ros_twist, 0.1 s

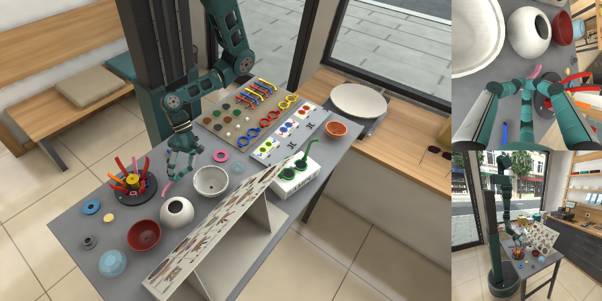R 153 -230 38, 23 -68 -70, -71 -61 36, 0, tips 0 -9 152, 4 2 150, -9 5 153. Base. Camera 617 -502 759, -43 49 -75, 75 67 1

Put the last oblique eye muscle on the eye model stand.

twist: {linear: {x: 0.000, y: 0.001, z: 0.004}, angular: {x: 0.00, y: 0.00, z: 0.00}}
gripper: {position: 0.000}
thumb: {thumb_x: 0.000, thumb_y: 0.000, thumb_z: 0.000}
index: {index_x: 0.000, index_y: 0.000, index_z: 0.000}
middle: {middle_x: 0.000, middle_y: 0.000, middle_z: 0.000}
cmd_vel: {linear: {x: 0.000, y: 0.000}, angular: {z: 0.00}}
